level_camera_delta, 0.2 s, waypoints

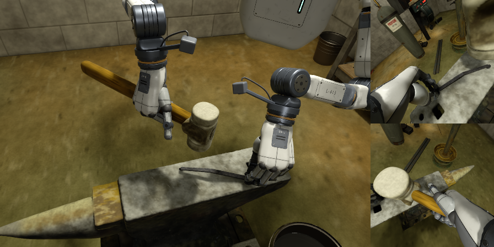R 0 437 443, 50 85 19, -50 46 -74, 0, tips 64 97 78, 21 32 76, 5 29 63, -12 29 57, -27 33 62. L 186 513 353, -15 99 4, 6 -3 100, 6, tips 15 -37 125, 24 -57 126, 7 -57 125, -10 -40 66, -21 -39 60. Camera 539, 4 71 70, 100 -6 0

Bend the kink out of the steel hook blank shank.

R500495499497500498500t500499501i500499490m501504494r500503495l500501497 L501501500500500500500t500500500i500499500m500500500r500500500l500500500
